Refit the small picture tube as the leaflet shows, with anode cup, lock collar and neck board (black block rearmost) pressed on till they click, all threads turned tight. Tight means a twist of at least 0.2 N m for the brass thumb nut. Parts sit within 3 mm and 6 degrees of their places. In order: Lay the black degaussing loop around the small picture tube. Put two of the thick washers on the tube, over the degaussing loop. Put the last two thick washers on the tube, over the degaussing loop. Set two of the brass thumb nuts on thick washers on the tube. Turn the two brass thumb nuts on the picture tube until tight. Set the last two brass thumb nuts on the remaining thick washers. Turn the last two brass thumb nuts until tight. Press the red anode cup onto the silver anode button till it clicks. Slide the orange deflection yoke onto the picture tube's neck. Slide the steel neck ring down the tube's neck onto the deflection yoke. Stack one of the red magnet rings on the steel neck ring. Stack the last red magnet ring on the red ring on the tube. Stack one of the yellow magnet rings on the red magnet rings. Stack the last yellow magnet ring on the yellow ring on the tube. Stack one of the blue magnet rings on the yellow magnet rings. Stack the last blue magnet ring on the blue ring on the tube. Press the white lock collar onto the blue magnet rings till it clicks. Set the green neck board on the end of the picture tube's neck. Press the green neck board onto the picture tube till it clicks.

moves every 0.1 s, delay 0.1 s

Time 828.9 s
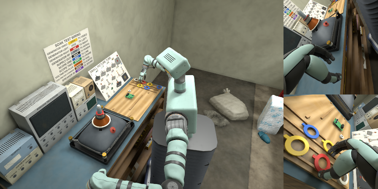C539 R506759631500600500441500419050t513508605i520570605m506571606e563708597 L458724366500600500522500403036t513485604i520437606m506436605e532680334

R500506499
hold
hold
hold
R501498500t500505500i500495500m500495500
hold
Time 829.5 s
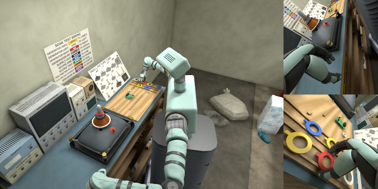C539 R506762631500600500441500419050t513508605i520570605m506571606e562708597 L458724366500600500522500403036t513485604i520437606m506436605e532680334

Ri500495500m500495500
Rt500501500i500499500m500499500
Rt500505500i500498500m500498499
Rt501509499i500496500m500496499
R501494500t501510499i499495500m500495499
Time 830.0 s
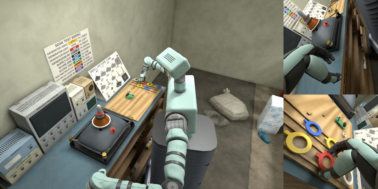C539 R506762631500600500441500419044t512511605i520568605m506567605e562708597 L458724366500600500522500403036t513485604i520437606m506436605e532680334

R501487500t501510499i499494499
R501482500i499493499m500494499
R501482499
R501486499
hold
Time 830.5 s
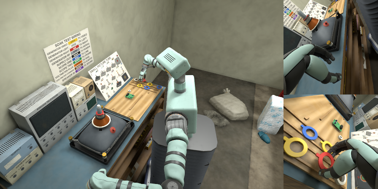C539 R506755631500600500441500419042t513511605i520567605m506566605e565705598 L458724366500600500522500403036t513485604i520437606m506436605e532680334

hold
hold
R500484498
R498469494
R494462483
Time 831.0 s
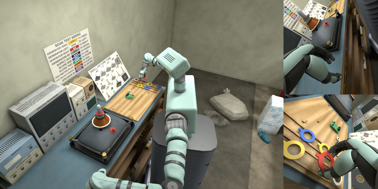C539 R505748630500600500441500419042t513511605i520567605m506566605e567702599 L458724366500600500522500403036t513485604i520437606m506436605e532680334

R490461471e515488503
R485467461
R482475455
R481479452
R480480451
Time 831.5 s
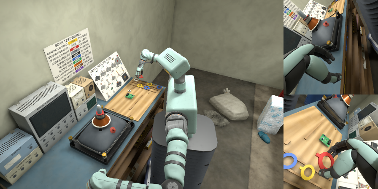C539 R498733612500600501441501419042t513511605i520567605m506566605e573697600 L458724366500600500522500403036t513485604i520437606m506436605e532680334

R480480451
R481480451
R481480452
R480480452e482495502
R480479451e479494502
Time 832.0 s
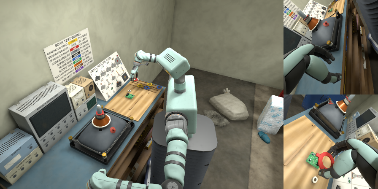C539 R485722583501600501441501419042t513511605i520567605m506566605e567692601 L458724366500600500522500403036t513485604i520437606m506436605e532680334

R480480451e474494501
R480480452
R480479452
R480479452
R480480452
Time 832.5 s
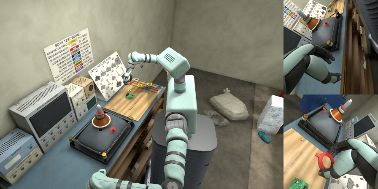C539 R474712556501600501441502419042t513511605i520567605m506566605e551688601 L458724366500600500522500403036t513485604i520437606m506436605e532680334

R480480451
R480479451e453502486
R480479451e451501482
R480479451e452497479
R480479451e453494475
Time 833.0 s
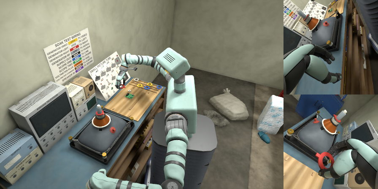C539 R463702530501600501441501419042t513511605i520567605m506566605e525686593 L458725366501600500522500403036t513485604i520437606m506436605e532680334

R480479452e455492472
R480479451e457490469
R480479451e459489465
R480479451
R481480452
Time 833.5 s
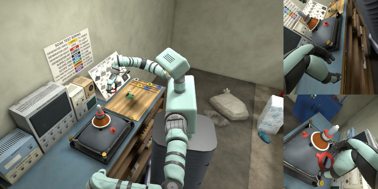C539 R451691503501600501441501419042t513511605i520567605m506566605e502679575 L458725365501600500522500403036t513485604i520437606m506436605e532680334

R480483452
R479486451
R478490450
R478495452
R482500462
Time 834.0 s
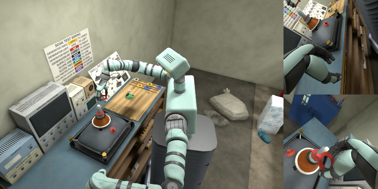C539 R439686476502600501441501419042t513511605i520567605m506566605e488672551 L458725365501600500522500403036t513485604i520437606m506436605e532680334

R488503474
R494502487
R499500497
hold
hold
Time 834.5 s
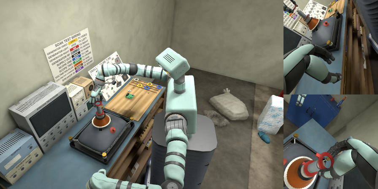C539 R436687469500600500441501419042t513511605i520567605m506566605e486672544 L458724365500600500522500403036t513485604i520437606m506436605e532680334

hold
hold
hold
R502498501
hold
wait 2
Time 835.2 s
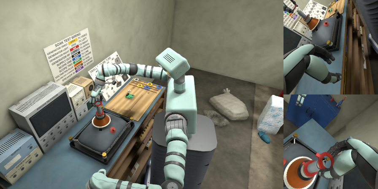C539 R436687469500600500441500419042t513511605i520567605m506566605e486672544 L458725365500600500522500403036t513485604i520437606m506436605e532680334

R502506501500500499500
R502514501
R502515501
R502513501e500513499
R502513501e500513498
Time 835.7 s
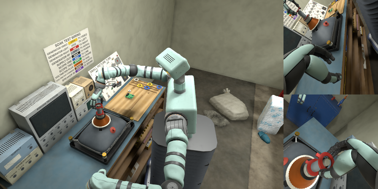C539 R436694469501600500441501419042t513511605i520567605m506566605e486677545 L458725365500600500522500403036t513485604i520437606m506436605e532680334

R502515501e500512499
R501518501501500500500e501513500
R501521501
R501518501
R501513501
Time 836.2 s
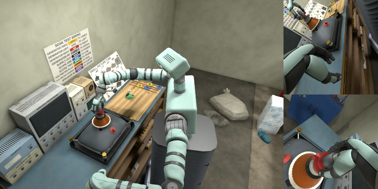C539 R436703469501600502441502419042t513511605i520567605m506566605e487683545 L458725365500600500522500403036t513485604i520437606m506436605e532680334

R502506501
R502501501
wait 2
Rt500508499i500496500m500497500
Rt500503500i500499500m500499500
Rt500499500i500501500m500501500
Rt500499500i500501500m500501500
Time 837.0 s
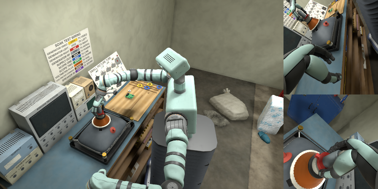C539 R436706469501600501441502419043t513511605i520567605m506566606e487685546 L458725365500600500522500403036t513485604i520437606m506436605e532680334

Rt500498500i500502500m500502500
Rt500498500i500502500m500503500
Rt500497500i500502500
Rt500498500m500503500
R501496501t500499500
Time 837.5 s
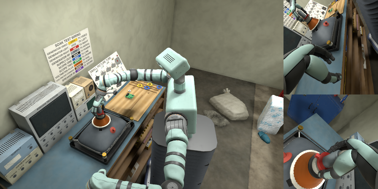C539 R436706469501600501441502419049t513508605i520570605m506569605e487685546 L458725365500600500522500403036t513485604i520437606m506436605e532680334

R501485501
R502471501t500501500
R503458503
R505452508
R513465523
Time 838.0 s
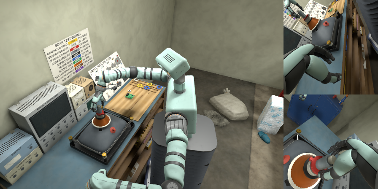C539 R436693470501600501441502419050t513508605i520570605m506571605e487674546 L458725365500600500522500403036t513485604i520437606m506436605e532680334

R522483539
R526495548
R526501550
R527505548e524512542
R528509547
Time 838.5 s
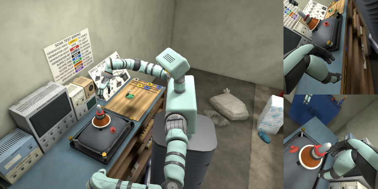C539 R448687492500600501441501419050t513508605i520570605m506571605e497676569 L458724366500600500522500403036t513485604i520437606m506436605e532680334

R527511547500499499500
R527512547
R528514547
R528514546
R527515546e545510528
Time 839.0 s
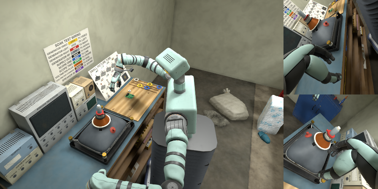C539 R462693517500600500441500419050t513508605i520570605m506571605e518681590 L458725365500600500522500403036t513485604i520437606m506436605e532680334

R526516546
R527516546
R527517546500499499500
R527518545e552501514
R527518545e552501510
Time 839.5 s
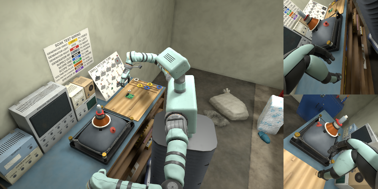C539 R476702541500600500442500418050t513508605i520570605m506571605e547683601 L458724365500600500522500403036t513485604i520437606m506436605e532680334

R527519545e550503506
R527519545e545509502
R527520545e540515499
R526520545e534519496
R526520544501499499500
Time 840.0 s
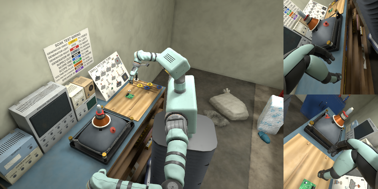C539 R490713566500600499442499418050t513508605i520570605m506571605e571690602 L458725365500600500522500403036t513485604i520437606m506436605e532680334

R526521544
R527522544
R526521544
R526522544
R526523544
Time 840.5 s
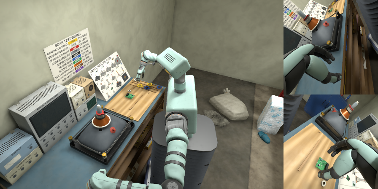C539 R504724589500600499443499418050t513508605i520570605m506571605e584699597 L458724366500600500522500403036t513485604i520437606m506436605e532679334

R526523543501500500500e510512494
R526523543e506511495
R526524542e503507497
R525526541501499499500e498507498
R522533535
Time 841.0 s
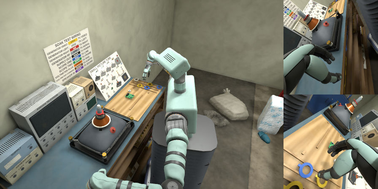C539 R517737613499600499443499418050t513508605i520570605m506571605e587704595 L458724366500600500522500403036t513485604i520437606m506436605e532680334

R518539527
R511536516
R505529506
R503516501
R502505500
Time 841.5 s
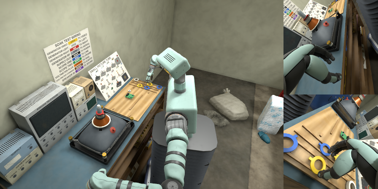C539 R523755623500600499444499417050t513508605i520570605m506571605e584711593 L458724366500600500522500403036t513485604i520437606m506436605e532680334

hold
hold
R500505499500502500500
R500511498500504500500
R500513499
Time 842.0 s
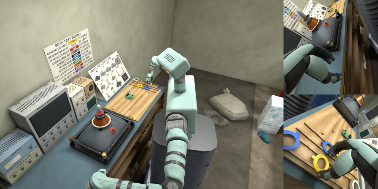C539 R523757623500600500442500418050t513508605i520570605m506571605e584714592 L458724366500600500522500403036t513485604i520437606m506436605e532680334

R501512499
R500507499
R500501500
hold
hold
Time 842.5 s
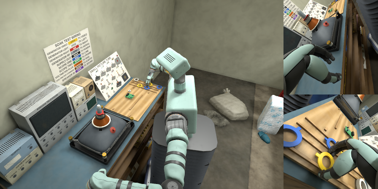C539 R522762622500600500441500419050t513508605i520570605m506571605e583716591 L458724366500600500522500403036t513485604i520437606m506436605e532680334

Rt500502500i500497500m500497500
Rt500504500i500495500m500495500
Rt500504500i500495500m500495500
Rt500504500i500498500m500495500
Rt500501500i499499500m500499500
Rt500505499i499497500m500497499
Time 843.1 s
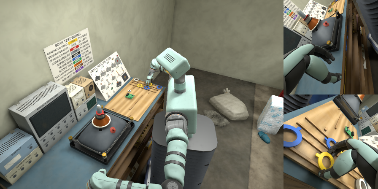C539 R522762622500600500441500419045t513510605i521568605m506567606e583716591 L458724366500600500522500403036t513485604i520437606m506436605e532680334

Rt501509499i499495500m499496499
hold
R501497500t501510499i500493499m500494499
R501491500
R501484500
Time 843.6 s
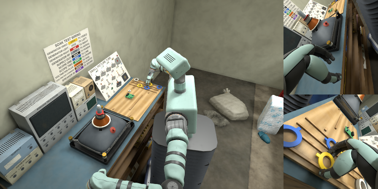C539 R523761622500600500441500419042t513511604i520567605m505566605e583715591 L458724366500600500522500403036t513485604i520437606m506436605e532680334

R501482500
R501484500
R501489500
hold
hold
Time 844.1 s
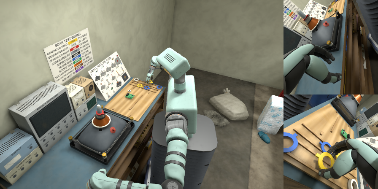C539 R523754622500600500441500419042t513511604i521566605m506565605e585711593 L458724366500600500522500403036t513485604i520437606m506436605e532680334

hold
hold
R500485498
R497470494
R492462484e507485504
R486460473
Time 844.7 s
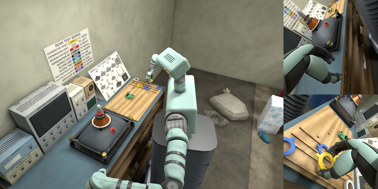C539 R522748622500600500441500419042t513511604i521566605m506565605e586708594 L458724366500600500522500403036t513485604i520437606m506436605e532680334

R480466463
R477475457499501500500
R475479455
R475480455
R475481455499500501500e487499504
